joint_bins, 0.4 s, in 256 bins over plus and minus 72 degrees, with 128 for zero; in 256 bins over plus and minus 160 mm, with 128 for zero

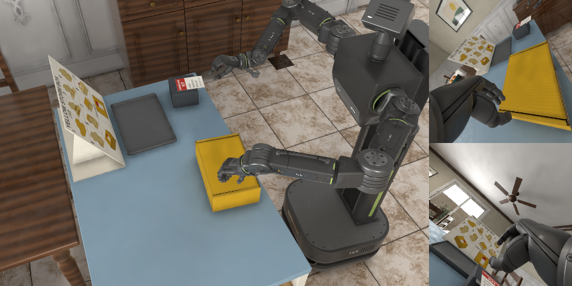R joints 90 83 -117 122 -55 -42 134, 547 -310 971, 84 15 -51, 51 9 86, 16, tips 13 18 104, 13 56 104, 5 37 62, -8 34 55, -18 33 50. L joints 103 48 -104 79 115 -54 -26, 614 216 977, 0 0 -100, -64 77 0, 24, tips 13 -21 105, 18 -57 105, 4 -57 106, -10 -58 102, -23 -60 92. Torso joints 653. Base. Camera 865 989 2046, -16 -65 -74, -97 25 -1

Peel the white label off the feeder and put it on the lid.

109 118 123 104 102 103 156 53 127 120 130 126 140 131 128 128 130 128 128 130 128 128 129 128 128 128 128 128 128 128 77 128 128 128 128 128 128 128 128 128 128 128 128 128 128 128 128 128 128 128
